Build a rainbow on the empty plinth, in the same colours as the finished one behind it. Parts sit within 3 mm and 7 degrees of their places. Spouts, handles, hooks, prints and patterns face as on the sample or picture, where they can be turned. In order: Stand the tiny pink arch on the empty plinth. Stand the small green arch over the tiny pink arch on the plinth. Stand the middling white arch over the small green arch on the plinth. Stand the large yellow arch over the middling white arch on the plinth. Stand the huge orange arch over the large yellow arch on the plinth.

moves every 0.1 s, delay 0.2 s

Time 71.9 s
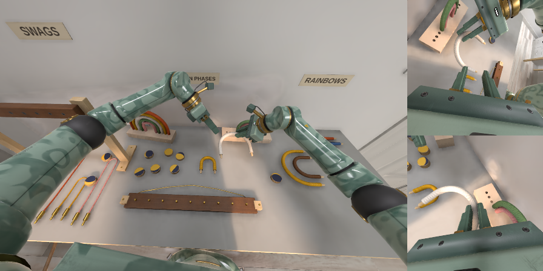C548 R547615356449576540535475591014e604584270 L517597342562576479515463408034e428565308

R490480488515492495500 L500499500500500500500
R478483482515493495500e503508489
R468484479514493495500
R462488477512494496500 L500500499
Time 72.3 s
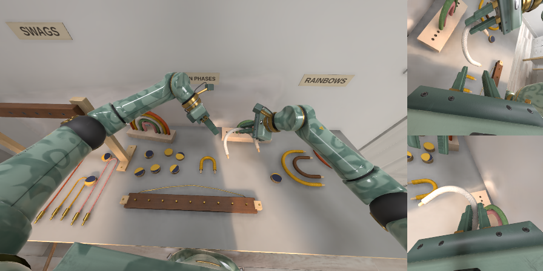C548 R547606353449570550521454586014e611582265 L517597342562576479514463408034e428565308

R462491478510495497500
R470494483507496498500
R480496489504498498500
R491498494502499499500
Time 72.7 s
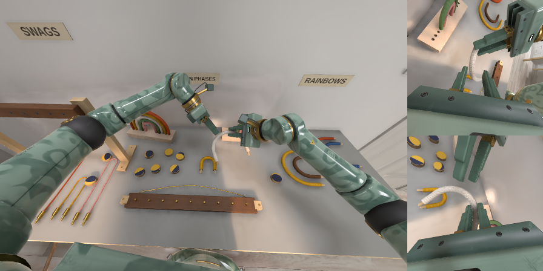C548 R532602344449564557511439578014e609586263 L517597342562576479514463408034e428566308

hold
R500499499
hold
B500499500
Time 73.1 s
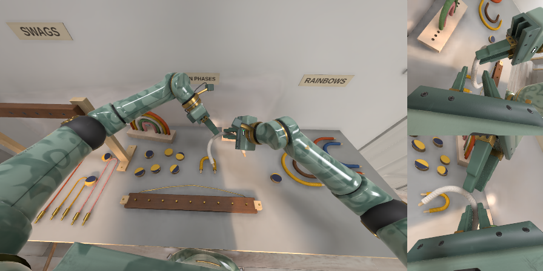C548 R528601342449563558510437577014e607587264 L517597342562576479514463408034e428566308

B502494499
B506483498
B510470496
B514459494
B517450493
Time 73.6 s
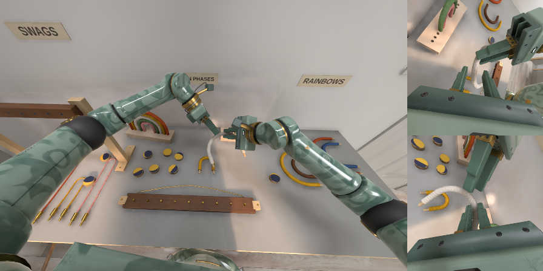C548 R528601342449563558509437577014e609587264 L517597343562576479514463408034e429566308

B519443493
B520439492
B520439492
B519441492
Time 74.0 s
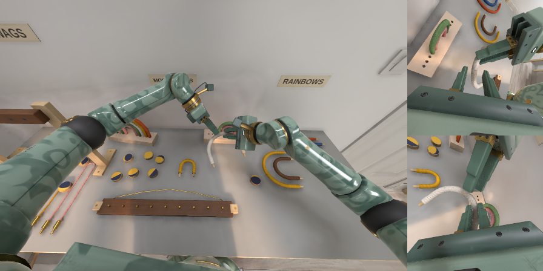C548 R528601342449563558510437577014e608587264 L517597342562576479514463408034e429566308

B518446493
B515454494
B512464495
B508475496
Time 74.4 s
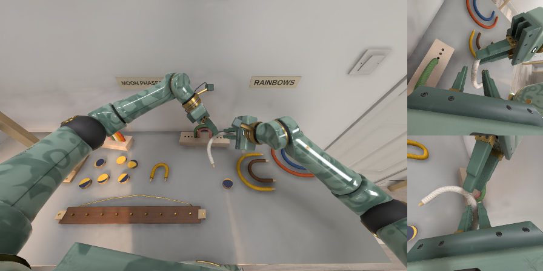C548 R528601342448563558510437577014e607587264 L517597342561576479514463408034e428566308

B504487498
hold
hold
hold
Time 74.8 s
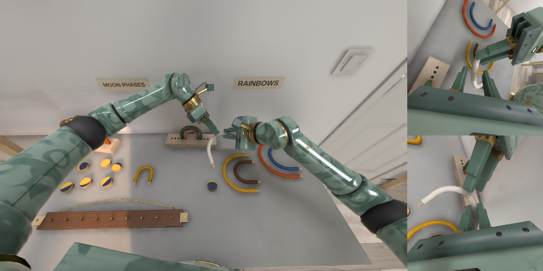C548 R528601342448563558510437577014e607587263 L517597342561576479514463408034e428565308

hold
L503502499
L504505498
L506508497
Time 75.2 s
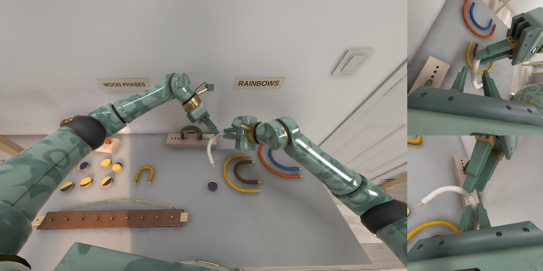C548 R528601342449563558510437577014e607587264 L517597342562576479514463408034e428566308

L507509497
L506508498
L504505498
hold
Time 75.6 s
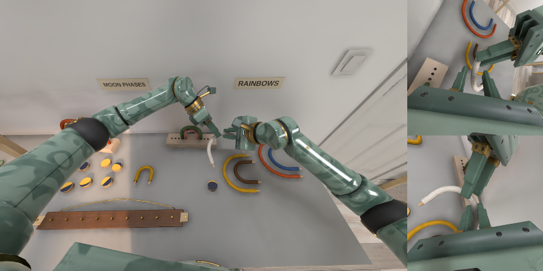C548 R528601342449563558510437577014e607587264 L519600342562576479514463408034e430567308

L501500499
hold
L500500500500501500466
hold
L500499499
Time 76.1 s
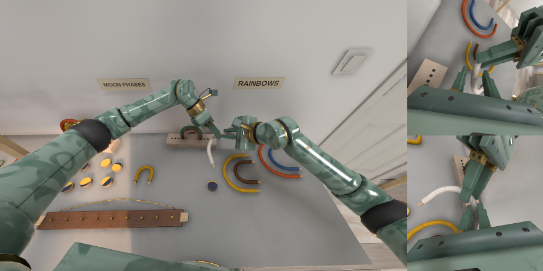C548 R528601342449563558510437577014e607587264 L521602341562576479514463408034e431568308

hold
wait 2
R500500499500500500512
hold
hold
